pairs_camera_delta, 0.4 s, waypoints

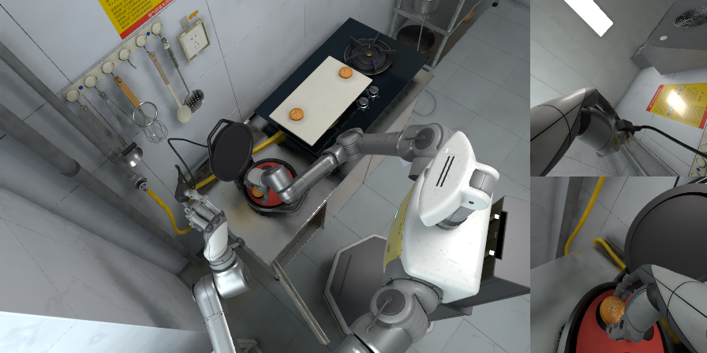R -29 51 1436, 12 42 90, -81 -48 33, 49, tips 13 17 134, 26 81 136, 7 82 135, -11 44 69. L -180 53 806, -76 -65 3, -41 52 75, 3, tips 18 -43 131, 17 -76 134, 7 -49 68, -11 -46 60. Base. Camera 1953, -11 -42 -90

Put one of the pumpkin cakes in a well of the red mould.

R: position x=+1 y=+6 z=+14 rotation rx=+0.0 ry=+0.0 rz=+0.1 grip=-4 thumb thumb_x=+0 thumb_y=+3 thumb_z=+0 index index_x=+0 index_y=-2 index_z=+0 middle middle_x=-1 middle_y=+0 middle_z=+0 ring ring_x=+0 ring_y=+0 ring_z=+0 | L: position x=+0 y=+0 z=+0 rotation rx=+0.2 ry=-0.1 rz=+0.0 grip=-3 thumb thumb_x=-2 thumb_y=-35 thumb_z=-20 index index_x=+11 index_y=+60 index_z=-39 middle middle_x=+0 middle_y=+1 middle_z=+0 ring ring_x=+0 ring_y=+1 ring_z=+1 | base forward=+0 left=+0 turn_left=+0.0
